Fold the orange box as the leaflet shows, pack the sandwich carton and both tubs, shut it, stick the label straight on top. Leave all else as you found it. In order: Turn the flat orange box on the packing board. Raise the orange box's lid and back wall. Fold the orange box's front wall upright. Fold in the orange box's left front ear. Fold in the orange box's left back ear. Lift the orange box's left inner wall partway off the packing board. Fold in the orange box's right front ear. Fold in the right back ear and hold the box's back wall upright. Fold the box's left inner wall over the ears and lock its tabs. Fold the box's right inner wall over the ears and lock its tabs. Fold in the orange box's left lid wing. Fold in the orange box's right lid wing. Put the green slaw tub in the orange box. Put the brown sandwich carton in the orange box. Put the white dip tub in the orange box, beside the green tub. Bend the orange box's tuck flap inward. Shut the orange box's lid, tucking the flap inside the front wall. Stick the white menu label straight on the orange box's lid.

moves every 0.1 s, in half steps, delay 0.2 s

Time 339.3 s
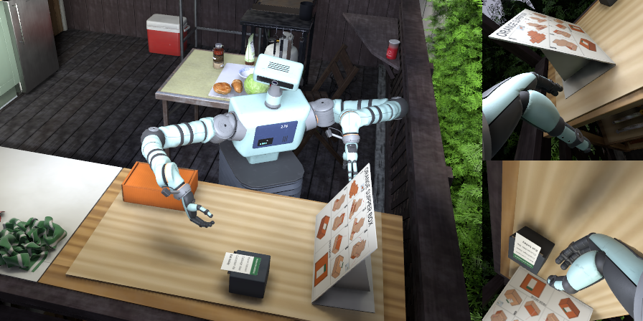C534 R486770573586501448500600500021t513523604i518557605m504556605e428754667 L612777653501600491490509599081t512510603i517412605m504411605e670743725

R499526461500500498500m500502500 Lt500486501i500511500m500512500
R499524461 Lt500488500m500512500
R497524462498500500500 Lt500488500i501507499m500512500
R498524464 Lt500495500i501511500m500512500
R500524463 Lt500495500i500506500m500505500
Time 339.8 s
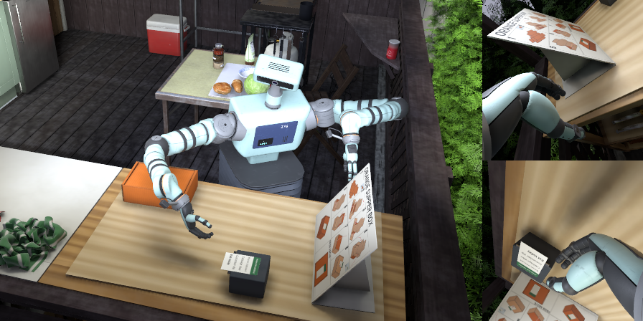C534 R485777563586500449501600500026t513520604i518559605m504559605e435762658 L613778653501600492490508599055t512493605i517425605m504425605e670743725

R499526461 Lt500497500i500505500m500505500
R497524462 Lt500496500m500502500
R498522466 Lt501484497i500511498m500506498
R499512480 Lt500497500i500503500m500502500
Lt500503500i500499500m499500500
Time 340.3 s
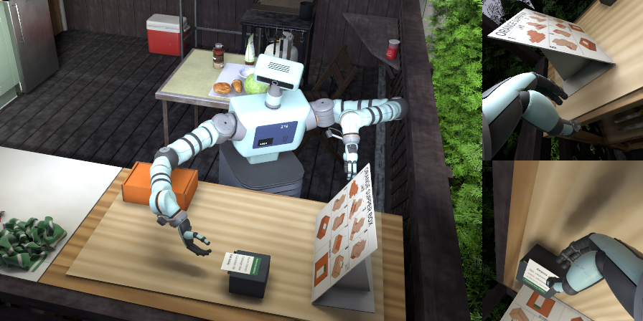C534 R485784553586500449500600500026t513520604i518559605m504559605e443766650 L613778653501600492490508599039t512486605i518434605m504435605e670743725

R501496504 Lm500498501
hold
hold
Re505490497
Re503480497
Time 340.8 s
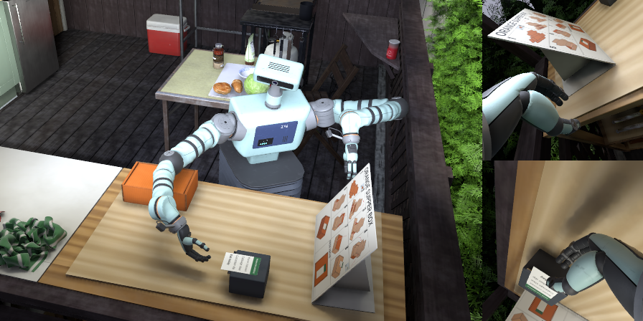C534 R484786550586500449500600500026t513520604i518559605m504559605e447767648 L613778653501600492490508599036t513485604i518436605m504436605e670743725

Re505476495
Re507478494
Re507476496
Re509478496
hold
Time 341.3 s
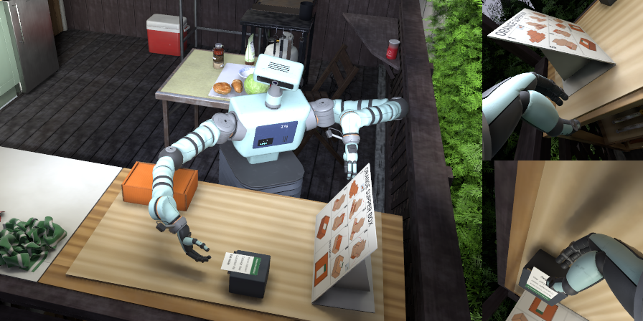C534 R485786550586500449500600500026t513520604i518559605m504559605e447762648 L613778653501600492490508599037t512485604i518436605m504436605e670743725

hold
R501498504
hold
hold
R522504499t500503500i500498500m500497500
R542512496t500502500i500499500m500499500
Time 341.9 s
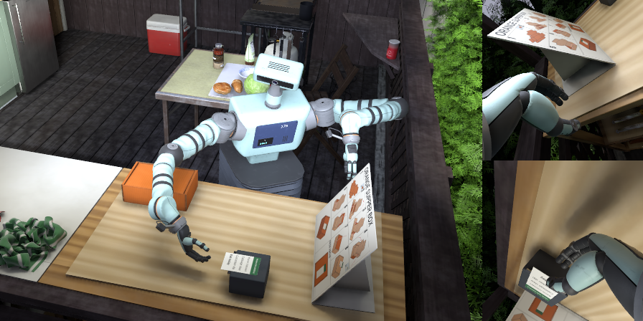C534 R484786550586500449500600500026t513520604i518559605m504559605e447759648 L613778653501600492490508599037t512485604i518436605m504436605e670743725

R550512494t500506499i500497499m500498499
R550508494t500502500i500498500m500498500
R546502495t500503500m500498500
R536498498t500499501i500501501
R523498501t500501500i500499500
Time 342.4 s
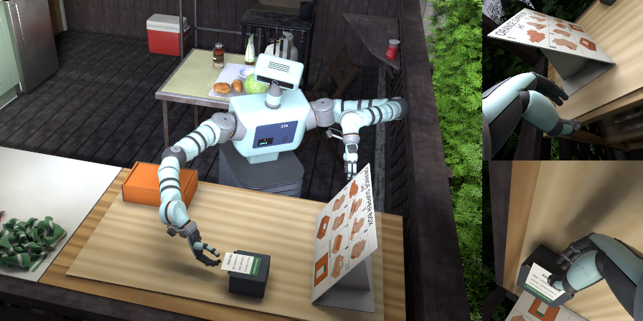C534 R494789548586500449500600500020t513524604i518556604m504556605e450760646 L613778653501600492490508599037t512485604i518436605m504436605e670743725

Rt500506498i500496499m500497499
Rt500499500i500499500m500501500
Rt500500501i500499501m500498501
Rt499501501i500497501m500496501
Ri500495500m500495500
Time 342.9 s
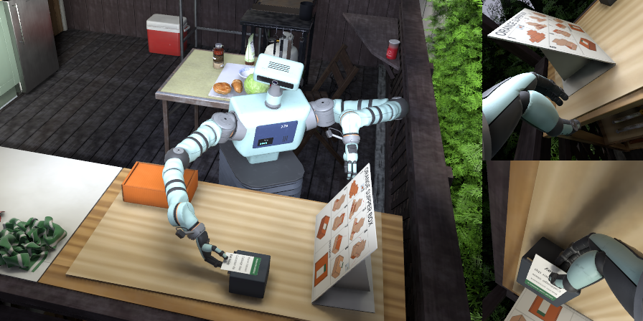C534 R500789547586500449500600500016t513526604i518554605m504554605e453760644 L613778653501600492490508599037t512485604i518436605m504436605e670743725

Rt500505500i500494500m500494500
Rt500504500i500494500m500494500
Rt500504500i500494500m500494500
Rt500504500i500493499m500494499
Rt500504500
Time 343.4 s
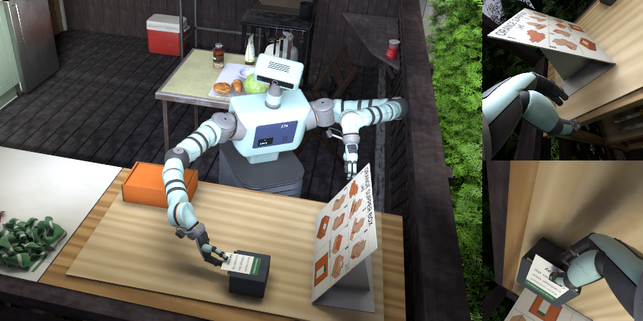C534 R499789547586500449500600500004t513530604i518548606m504547606e453761644 L613778653501600492490508599037t512485604i518436605m504436605e670743725

Rt500505500
Rt500504498
Rt501508496i499495498m500497498
Rt501513494i499491496m500495497
hold
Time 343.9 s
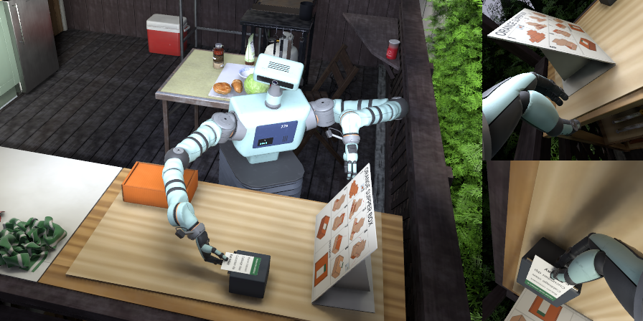C534 R499789547586500449500600500000t513533605i518543605m504543606e453760644 L613778653501600492490508599037t512485604i518436605m504436605e670743725

R499492504
R495476505
R491458506
R487450507
R489452507
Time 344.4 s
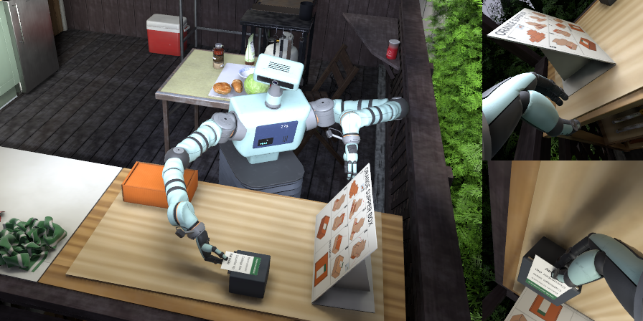C534 R499786547586500449500600500000t513534604i517542605m503542605e452758645 L613778653501600492490508599037t512485604i518436605m504436605e670743725

R489452507
R496454509500502500500
R524464533500510500500
R554472561500518500500e447460543
R565476577500522500500
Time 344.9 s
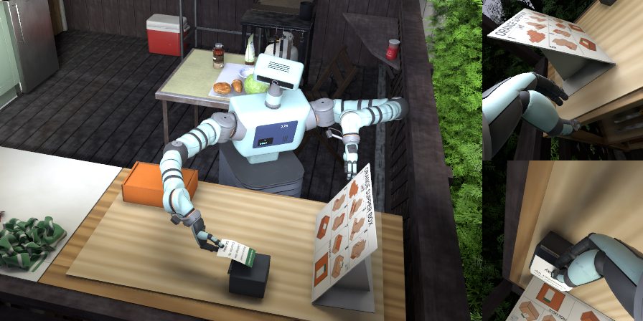C534 R497775549585500447500600500000t512534604i517542605m503542605e448752648 L613778653501600492490508599037t512485604i518436605m504436605e670743725

R568478579500522498500
R569480576500520498500
R571480574500520500500
R571480574502520500500
R569480574502520500500
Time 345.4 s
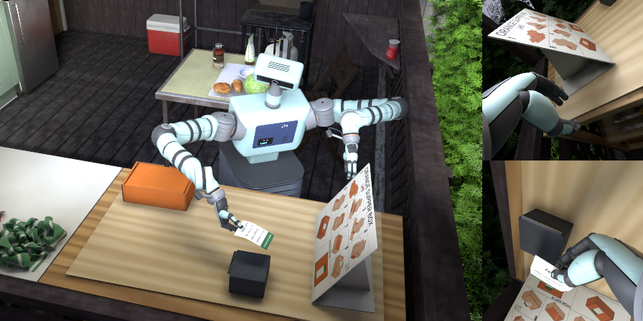C534 R512770566573499432500600499000t512534604i517542605m503542605e440743657 L613778653501600492490508599037t512485604i518436605m504436605e670743725

R566480573502522500500
R568478572500522500500
R568478570500522498500
R568480570500522498500e555470473
R568480572500522500500
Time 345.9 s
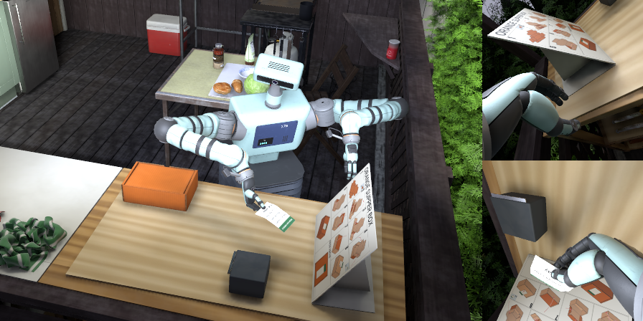C534 R533764587557500418500600499000t512534604i517542605m503542605e446735655 L613778653501600492490508599037t512485604i518436605m504436605e670743725

R563480567500520500500
R539486542500512500500
hold
hold
R496498501
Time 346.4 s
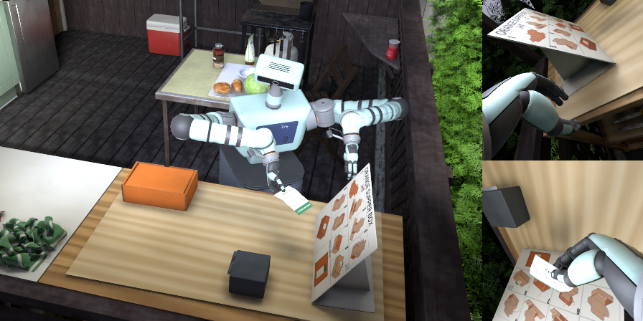C534 R547761602543499410500600499000t512534604i517542605m503542605e459728650 L613778653501600492490508599037t512485604i518436605m504436605e670743725

hold
hold
B500499498
B498497490
B496494479
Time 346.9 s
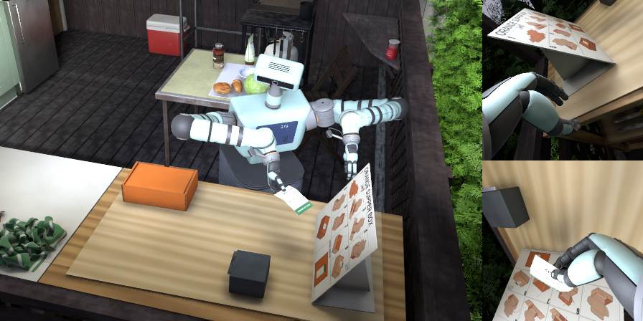C534 R547761602543499410500600499000t512534604i517542605m503542605e459729650 L613778653501600492490508599037t512485604i518436605m504436605e670743725

B494490468
B491487458
B489485449
B488482442
B486480435
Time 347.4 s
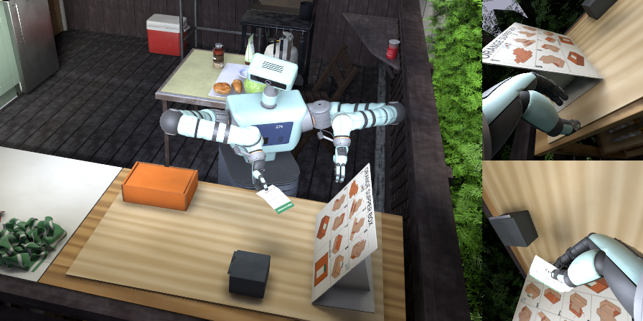C534 R524761603532499405500600499000t512534604i517542605m503542605e439729664 L595778647500600492502508600037t512485604i518436605m504436605e658743709

B485479429
R497496504500502500500 B484477425
B483477423
B483477422
B484477423
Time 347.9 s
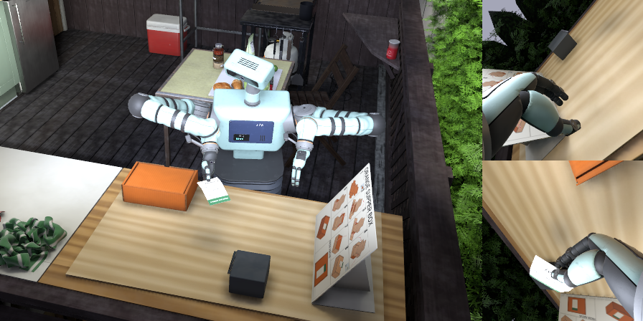C534 R472761617506500400500600500000t512534604i517542605m503542605e405728699 L552778640498600492528508596037t512485604i518436605m504436605e628743684

B484478426
B485479430
B486480436
B488483444
B490486452
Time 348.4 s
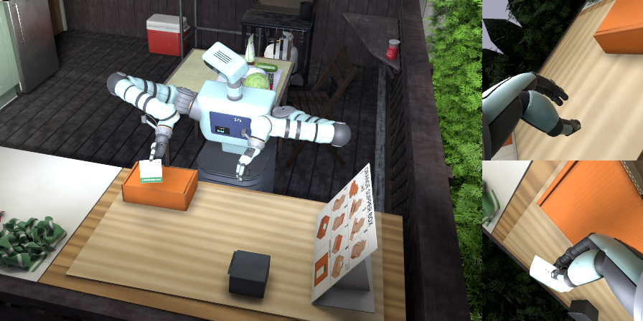C534 R422761646477499403500600500000t512534604i517542605m503542605e382728742 L506778646496600493553508584037t512485604i518436605m504436605e592743667

B492488461
B494491471
B497494482
hold
hold
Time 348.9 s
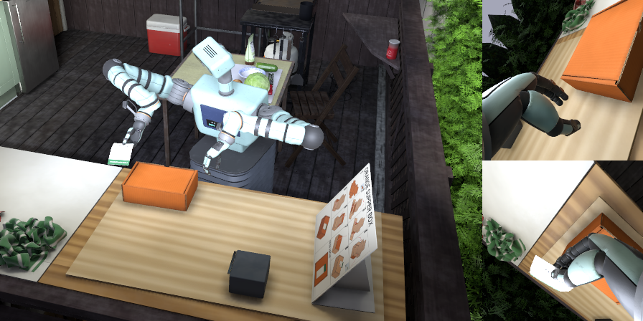C534 R399761668463499407500600500000t512534604i517542605m503542605e375728765 L482778655495600493566508575037t513485604i518436605m504436605e573743662

hold
hold
hold
hold
hold
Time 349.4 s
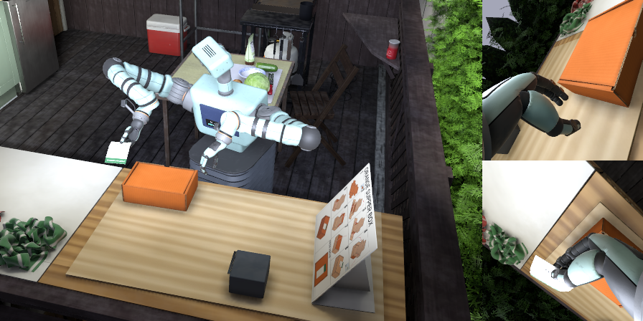C534 R399761668462500407499600500000t512534604i517542605m503542605e375728765 L481778655495600494566508575037t512485604i518436605m504436605e573743662

hold
hold
E508501
E531505
E564509
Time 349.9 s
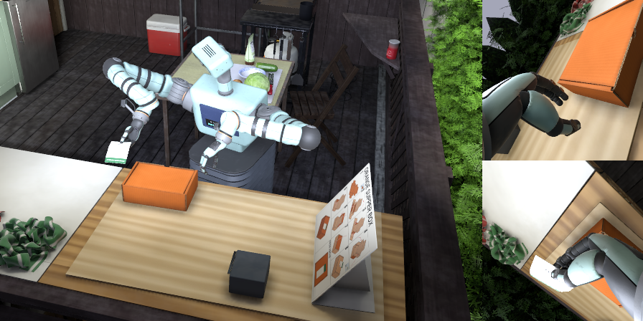C534 R399761668462500407500600500000t512534604i517542605m503542605e375728765 L481778655495600493566508575037t513485604i518436605m504436605e573743662

E596514
E616516
E618516
E602514
E570510
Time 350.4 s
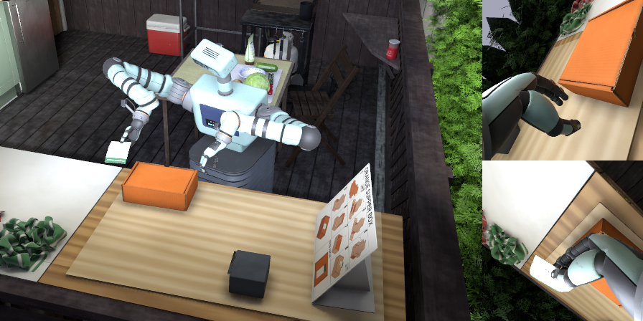C534 R399761668462500407500600500000t512534604i517542605m503542605e375728765 L481778655495600493566508575037t512485604i518436605m504436605e573743662

hold
hold
hold
hold
hold
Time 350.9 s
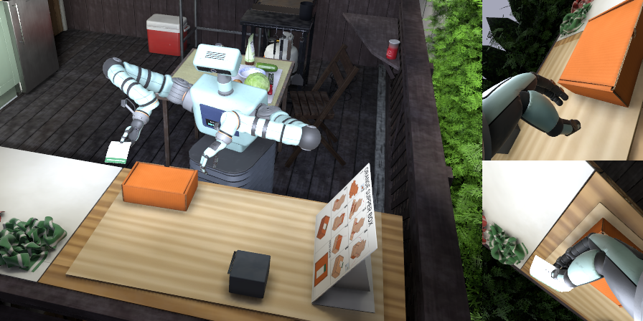C534 R399761668462500407500600500000t512534604i517542605m503542605e375728765 L481778655495600493566508575037t512485604i518436605m504436605e573743662

hold
R508500504 L496496501500502500500
R543512502502506499500 L475492494499516498500
R581524501504510499500 L453488487501530497500
R597530500506512500500 L443488482501536497500
R600532501506512500500 L440488481501538497500
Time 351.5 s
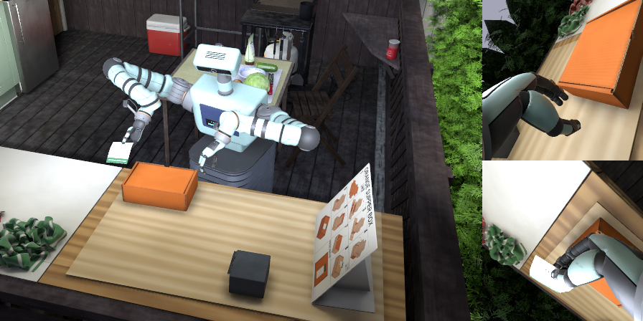C534 R402762669461500408500600500000t512534604i517542605m503542605e376728762 L479777654495600494570508571037t512485604i518436605m504436605e571744661

R600532501506512500500e569482412 L441488482501538497500
R593534499508510497500e575492417 L440486485502538499500
R568530493512508498500e560504435 L440486485502538499500
R538526487516504497500e536512458 L439486483499538498500
R516516490 L437486484499538498500
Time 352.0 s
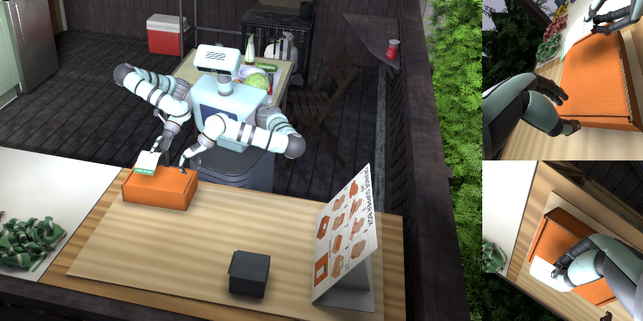C534 R429772668451506413501600506000t512534604i517542605m503542605e394723738 L463775649497600498590504543037t513485604i518436605m504436605e557749655

L438488486501536497500
L438486486501536497500
L442486486499534498500
L466490493498522501500
hold
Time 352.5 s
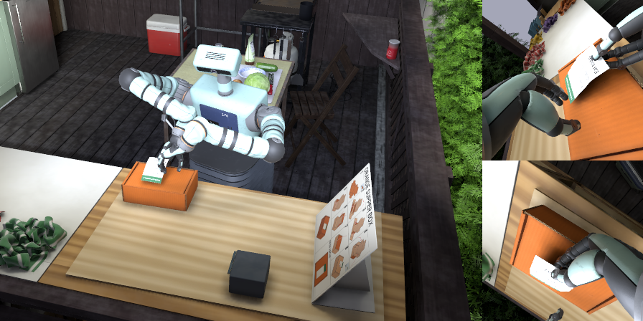C534 R434776666449513415502599513000t512534604i517542605m503542605e399724732 L446772643500600500600500508037t513485604i518436605m504436605e537752653

hold
Rt500511496
hold
hold
R497498503 L499496503
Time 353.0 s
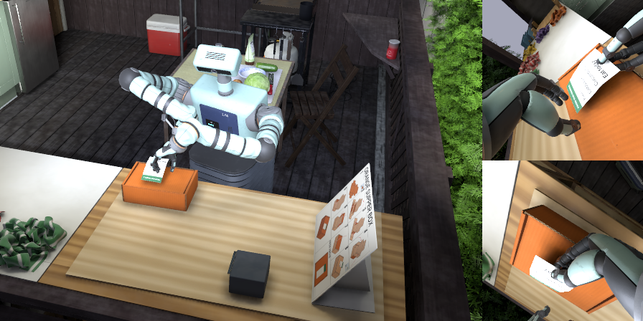C534 R434776666449512415502599513000t512533604i517542605m503542605e399724732 L442771642499600500600501498037t513485604i518436605m504436605e532753654

R494498502 L497496503
hold
hold
hold
R502502499 L477508508
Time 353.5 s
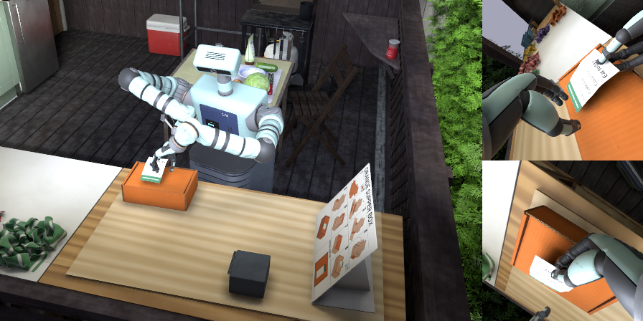C534 R433777666449513415502599513000t512533604i517542605m503542605e398724733 L441771642499600500600501498037t513485604i518436605m504436605e531753654

R503508497 L454520514500498500500
R502512495 L445526517
R501510496 L446526517
R502506499 L468522511
L492520507
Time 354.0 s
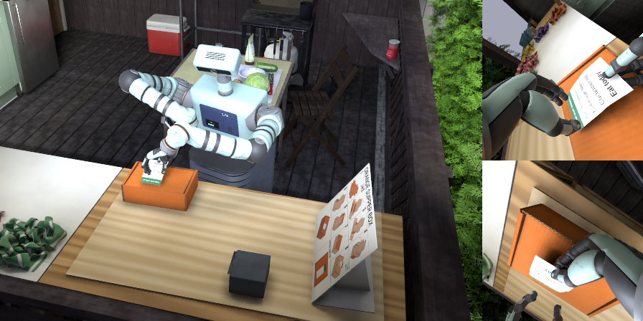C534 R433779664449513415502599513000t512533604i517542605m503542605e399726731 L430777645500600500600500499037t513485604i518436605m504436605e521755656

L503520503
L503520501
L501520502
L501520502
L501522502
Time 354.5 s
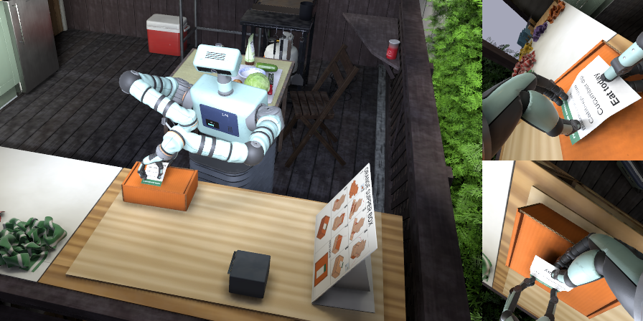C534 R434780664449512415502599513000t512533604i517542605m503542605e399726731 L429783645500600500600500499037t513485604i518436605m504436605e521759655

Rt501509497i499494497m501497498 L503520501
R501496502t500503499i500498499m500499499 L503516503
R501496502t500499500i500501500m499500500 L501514502
R500496500t500499500i500501500m500501500
Rt500498500i500502500m500501500
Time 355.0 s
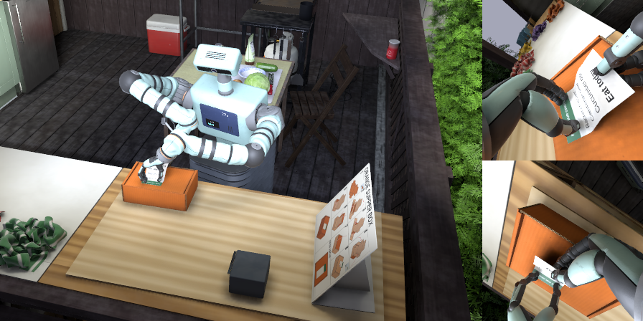C534 R434779665449512415502599513000t512532604i517542605m503544605e399726731 L429785646499600500600501499037t512485604i518436605m503436605e522760655

Rt500498500i500503500m500502500
Rt500495500i500508500m500507500 Lt502501501
Ri500510500m500509499 Li500499501
Rt501497500i501510500m501507499
Ri501506501m501506501
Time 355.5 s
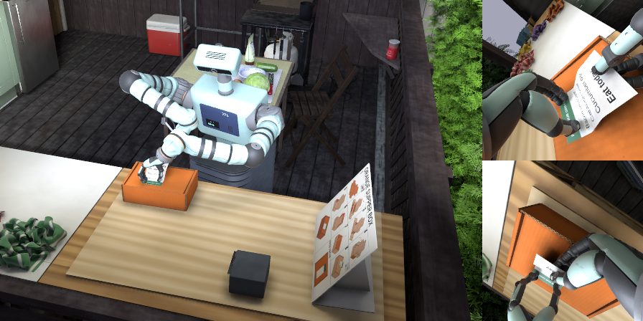C534 R434779665449512415502599513007t512528604i517548604m503548605e399726731 L429785645499600500600501499037t512485604i518436605m503436605e521760655

Ri500500501m501506502 Lm500500501
R499500503m500507502
R499498503 Lt503501501
R499496503
R499496503m500506502 Li499498500
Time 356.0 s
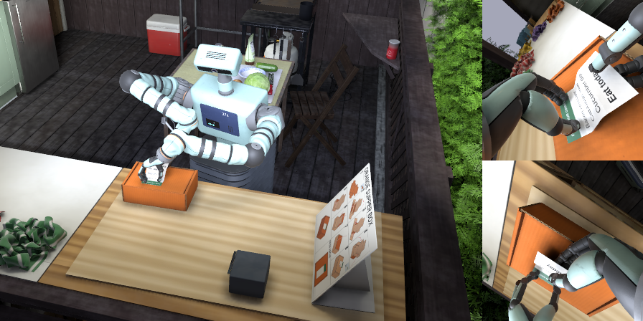C534 R434779664449513415503599513013t513527604i518553605m504551605e399726731 L429785645499600500600501499036t512485605i518436606m503436605e521760655

hold
R498498501m500503501 Lt503502500
Ri500499500
Rm500501500
Rm501500500 Li501499499
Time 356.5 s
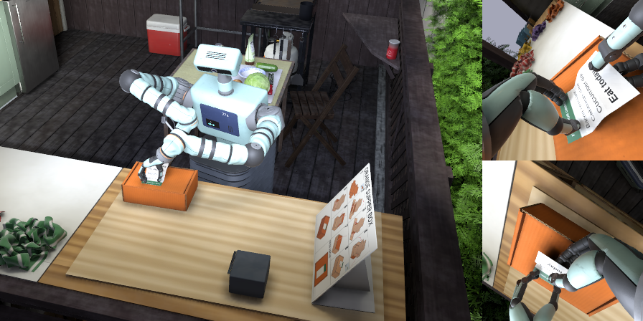C534 R434778665449513415502599513015t513527604i517552605m503555606e399726731 L429785645499600500600501499037t512485605i517436606m503436605e521760655

hold
R499498503m500499500 Lt504502500
R500498506i501501500 Li500501500m500500501
R501496510m499499499
R503496514m500498499
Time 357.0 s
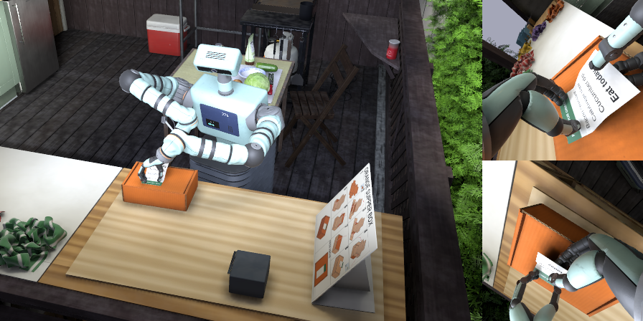C534 R434778665449513415502599513014t513526604i517551605m504554606e399726731 L429785645499600499600501499038t512486604i518435605m503436605e521760655

R503496516
R504496518 L503514501
R504496518i499498499m500495498
R505494520i499497499 Lt502501501m499498502
R505494521m500494497
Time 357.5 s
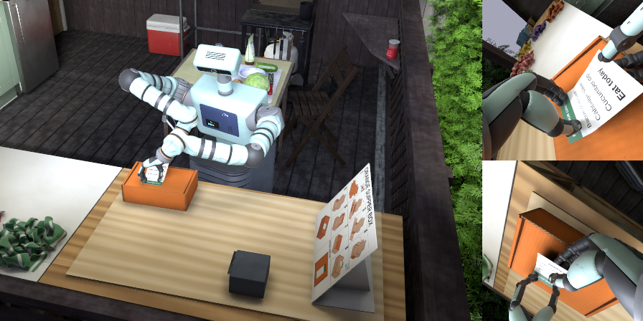C534 R434778668449512415502599513016t513526604i518554606m503556607e398725732 L428785645499600500600501499037t514486604i518436605m504437605e522760655

R507494532502502499500i500497499m501492496 Lt501500501
R510492541i500499500m501490495 Lm499497501
R509490545m501489494 Lt497499500m500496501
R509490544i500501501m501488494 Lt494499500m500496501
R505494528 Lt493499500
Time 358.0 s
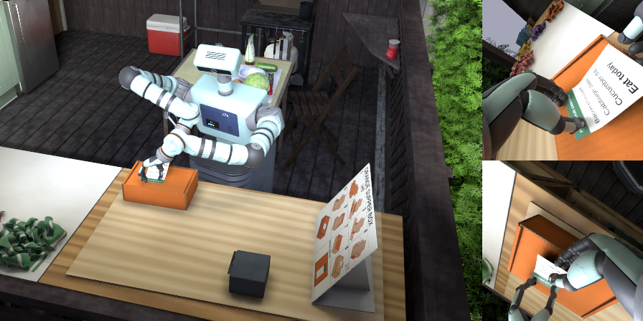C534 R435777675448512415502599513015t513526604i518551605m503556607e398723734 L429785646499600500600501499037t519486605i518436605m503437605e522760655

Rm500499500 Lt494500500
Rm500504503 Lt493500500
Rm500505503 Lt493499500
Lt492499500
Lt491499500
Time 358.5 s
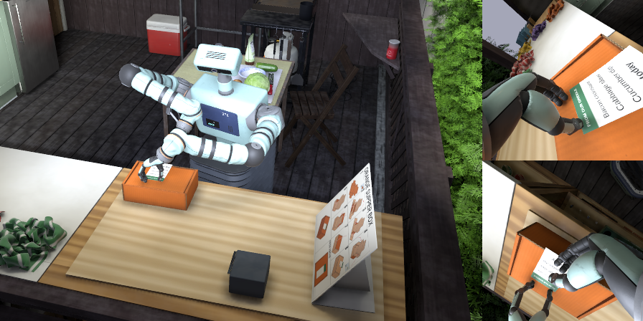C534 R436777679449513415502599514012t513526604i518552606m504551605e398722735 L429785646499600500600501500037t516486605i518436605m503436605e521760655

R499500498 Lm501497501
R501500497 Lt491499500
Lt491499499
Lt491499499
Lt491499499
